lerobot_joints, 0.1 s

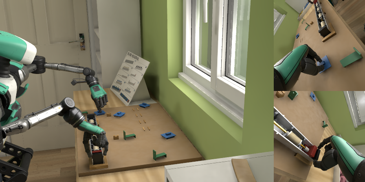R joints 114 84 -98 135 49 -78 49, 489 -321 74, 1 -32 -95, 100 1 1, 26, tips 14 19 124, 18 76 125, 7 44 64, -10 42 57, -22 41 52. L joints 115 74 -104 105 116 -53 -58, 537 250 45, 15 2 -99, -24 97 -1, 1, tips 15 -34 125, 16 -57 127, 6 -43 74, -10 -40 66, -22 -40 59. Torso joints 119. Base. Camera 457 -1504 686, 16 94 -30, 98 -18 -4
{"right_j1.pos": 114.4, "right_j2.pos": 84.5, "right_j3.pos": -98.3, "right_j4.pos": 135.4, "right_j5.pos": 49.1, "right_j6.pos": -77.8, "right_j7.pos": 49.4, "right_grip.pos": 27, "right_thumb_x.pos": 14.0, "right_thumb_y.pos": 19.1, "right_thumb_z.pos": 124.3, "right_index_x.pos": 18.3, "right_index_y.pos": 76.4, "right_index_z.pos": 125.5, "right_middle_x.pos": 6.6, "right_middle_y.pos": 44.3, "right_middle_z.pos": 63.8, "right_ring_x.pos": -9.9, "right_ring_y.pos": 42.4, "right_ring_z.pos": 56.6, "right_little_x.pos": -21.7, "right_little_y.pos": 41.1, "right_little_z.pos": 51.6, "left_j1.pos": 115.3, "left_j2.pos": 74.0, "left_j3.pos": -103.7, "left_j4.pos": 105.3, "left_j5.pos": 116.5, "left_j6.pos": -53.0, "left_j7.pos": -58.3, "left_grip.pos": 2, "left_thumb_x.pos": 14.7, "left_thumb_y.pos": -33.7, "left_thumb_z.pos": 124.8, "left_index_x.pos": 15.7, "left_index_y.pos": -57.2, "left_index_z.pos": 126.8, "left_middle_x.pos": 6.1, "left_middle_y.pos": -43.1, "left_middle_z.pos": 73.8, "left_ring_x.pos": -9.8, "left_ring_y.pos": -40.1, "left_ring_z.pos": 65.8, "left_little_x.pos": -21.6, "left_little_y.pos": -39.6, "left_little_z.pos": 59.4, "t1.pos": 118.6, "forward.pos": 0.0, "left.pos": 0.0, "turn_left.pos": 0.0}

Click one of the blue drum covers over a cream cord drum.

{"right_j1.pos": 116.3, "right_j2.pos": 84.5, "right_j3.pos": -95.6, "right_j4.pos": 135.2, "right_j5.pos": 53.0, "right_j6.pos": -79.7, "right_j7.pos": 46.8, "right_grip.pos": 33, "right_thumb_x.pos": 15.0, "right_thumb_y.pos": 15.1, "right_thumb_z.pos": 124.3, "right_index_x.pos": 15.3, "right_index_y.pos": 79.4, "right_index_z.pos": 125.5, "right_middle_x.pos": 6.6, "right_middle_y.pos": 42.7, "right_middle_z.pos": 69.9, "right_ring_x.pos": -9.9, "right_ring_y.pos": 40.8, "right_ring_z.pos": 62.1, "right_little_x.pos": -21.7, "right_little_y.pos": 39.1, "right_little_z.pos": 56.6, "left_j1.pos": 115.1, "left_j2.pos": 73.9, "left_j3.pos": -104.0, "left_j4.pos": 105.2, "left_j5.pos": 116.2, "left_j6.pos": -53.0, "left_j7.pos": -58.3, "left_grip.pos": 0, "left_thumb_x.pos": 16.7, "left_thumb_y.pos": -49.7, "left_thumb_z.pos": 119.8, "left_index_x.pos": 18.7, "left_index_y.pos": -42.2, "left_index_z.pos": 120.8, "left_middle_x.pos": 6.1, "left_middle_y.pos": -43.1, "left_middle_z.pos": 70.9, "left_ring_x.pos": -9.8, "left_ring_y.pos": -40.0, "left_ring_z.pos": 63.0, "left_little_x.pos": -20.8, "left_little_y.pos": -39.6, "left_little_z.pos": 56.5, "t1.pos": 118.4, "forward.pos": 0.0, "left.pos": 0.0, "turn_left.pos": 0.0}
